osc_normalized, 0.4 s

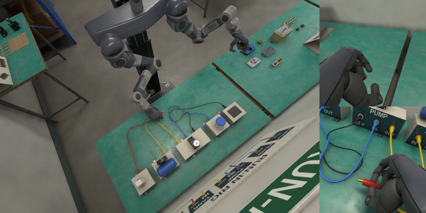R 380 -170 36, 2 37 -93, 100 -6 0, 1, tips 18 34 106, 20 57 108, 7 44 65, -10 41 57, -22 41 53. L 408 443 229, 25 -27 -93, -73 -69 0, 14, tips 17 -26 107, 17 -67 108, 6 -43 74, -10 -40 66, -22 -39 59. Base. Camera 718 -278 1004, -37 13 -92, 57 81 -11

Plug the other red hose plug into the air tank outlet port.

[0.303, -0.330, 0.131, -0.005, -0.009, -0.574, 1.00, 0.000, 0.000, 0.000, 0.000, 0.000, 0.000, 0.000, 0.006, -0.003, -0.001, 0.006, -0.006, -0.002, 0.006, -0.004, 0.002, 0.000, -0.001, 0.000, 0.000, 0.000, 0.71, 0.000, 0.000, 0.000, 0.000, 0.000, 0.000, 0.000, 0.000, 0.000, 0.000, 0.000, 0.000, 0.000, 0.000, 0.000, 0.000, 0.000, 0.000]
